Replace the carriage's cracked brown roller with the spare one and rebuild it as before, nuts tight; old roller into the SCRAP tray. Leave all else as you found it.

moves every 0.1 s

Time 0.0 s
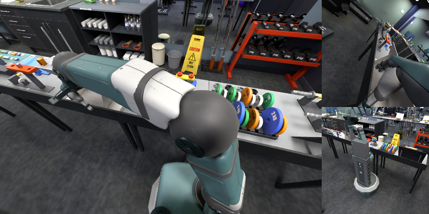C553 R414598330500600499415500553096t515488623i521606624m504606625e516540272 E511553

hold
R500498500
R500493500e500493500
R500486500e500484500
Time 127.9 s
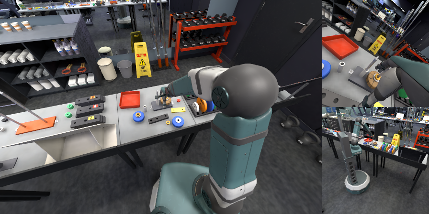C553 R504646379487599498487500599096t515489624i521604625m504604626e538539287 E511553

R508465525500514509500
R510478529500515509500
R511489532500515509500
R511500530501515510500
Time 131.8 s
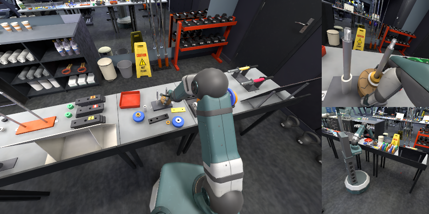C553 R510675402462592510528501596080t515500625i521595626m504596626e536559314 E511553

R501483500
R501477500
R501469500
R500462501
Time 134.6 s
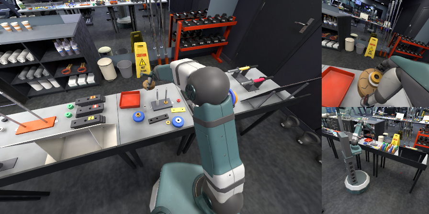C553 R477640406461592503509501600080t515500624i521595626m504596626e527551303 E511553

R465524504501495500500
R465523503501495500500
R465523504500495500500
R465523504500496501500
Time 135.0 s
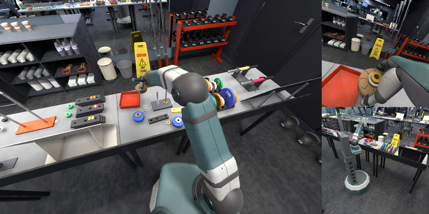C553 R462651408461592500501500600080t515500624i521595626m504596626e520560310 E511553

R465524504501496501500
R465523504501496501500
R465523504500496500500
R466524504500496500500
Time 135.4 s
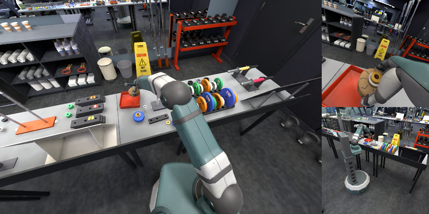C553 R447661410461592498495501600080t515500624i521595626m504596626e511572315 E511553

R468526503501496500500
R478528502
R487530501500499501500
R495525501
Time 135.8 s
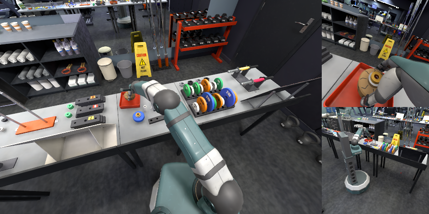C553 R436674411461592496491501600080t515500624i521595626m504596626e505585319 E511553

R499519500
R501513500501500500500
R501511500t501519501i499489501m500493500
Rt500506501i500496501m500498500
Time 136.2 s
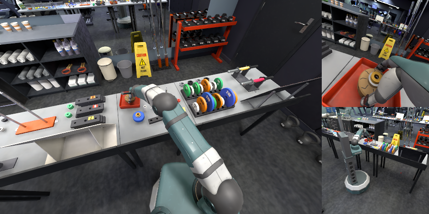C553 R436681411461592496491500600081t515500625i521595626m504596626e504590320 E511553

R500501500500500500500t500499500i500501500m500501500
Rt500497500i500503500m500503500
R501499499t500496500i500505500m500505500
Rt501491499i500508499m500509500
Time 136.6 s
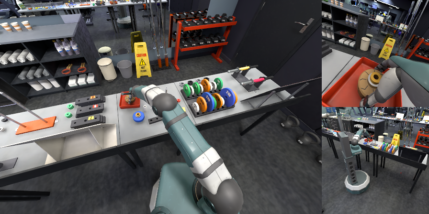C553 R436681411461592496491500600088t515496624i521600626m504599626e504590320 E511553

Ri500504499m500505500
Rt500496499
R500500500
hold
Ri500503499
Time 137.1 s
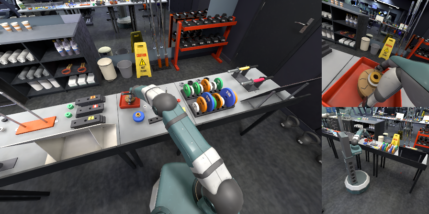C553 R436681411461592496491500600096t515489623i521601626m504605626e504590320 E511553

hold
hold
R500491500
R500481500
R500473500
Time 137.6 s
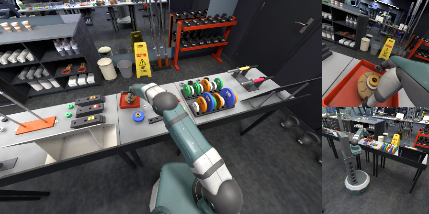C553 R436676411461592496491500600096t515489623i521602625m504605626e505588320 E511553

R500471500500499499500
R500477500500496496500
R499485500501492493500
R498491500502489490500
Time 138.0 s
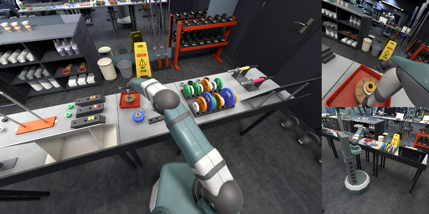C553 R436668411468595495483500599096t515489623i521602625m504605626e505584318 E511553

R498493500502487489500t500509501i500497500m500495499
R498493500503486489500t500516501i500490500m500489500
R498494500503486489500m500489500
R498495499504485489500t500511500i500494499m500488500
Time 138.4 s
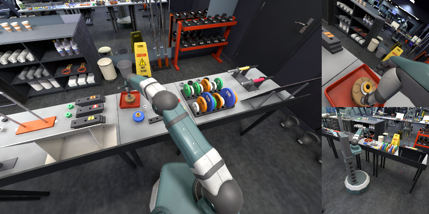C553 R436665411485599494463500593073t515505624i521592626m504593626e504586318 E511553

R498497499504485490500t500512500i500493499m500488500
R498498499505485490500t500512500i500490500m500488500
R498500499505486491500t500505500i500490500m500489500
R498503499503491495500t500503500i500495500m500495500
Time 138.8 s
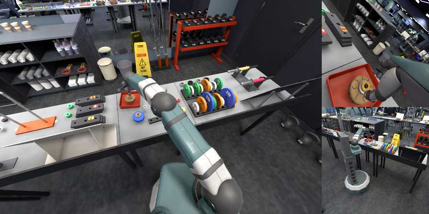C553 R436665411500600499445500583050t515515625i521581626m504579626e503588319 E511553

R499507499t500502500i500496500m500496500
R500506500t500500499i500499500m500499500
R501503500500500500500t501508499i500493499m500496499
Rt500503500i500497500m500498500
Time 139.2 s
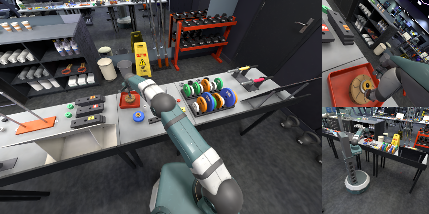C553 R435667411500600500444500583041t515520624i521576625m504575625e503590319 E511553

Rt501512499i500492499m500496499
R500500500t500497500i500501500m500501500
R500505500
R500510500
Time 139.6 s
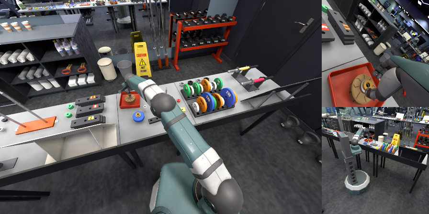C553 R435668411500600500444500583041t515519624i521576625m504575625e503590319 E511553

R501514500
R501513500
R500512500
R500509500
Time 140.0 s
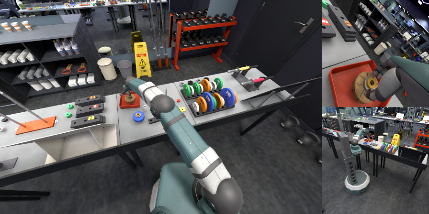C553 R436674411500600500444500583043t515518624i521576625m504576625e502593320 E511553

hold
hold
R500500499t500504500i500495500m500496500
hold
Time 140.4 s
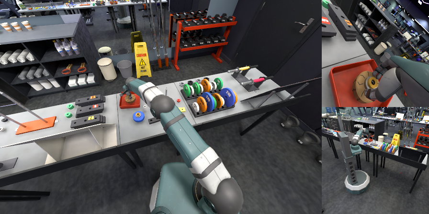C553 R436675410500600500444500583039t515520624i521574625m504574625e502593320 E511553

R500500500t500504500i500495500m500496500
Rt500503500i500496500m500496500
Rt500503500i500496500m500496500
Rt500503500i500496500m500496500
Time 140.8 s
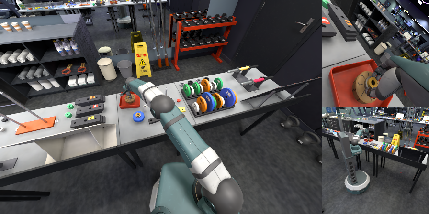C553 R436674411500600500444500583031t516523624i521568625m504570625e502593320 E511553

Rt500503500i500496500m500501500
Rt500503500i500496500
Rt499500500i501500500
Rt500502500i500498500m500497500
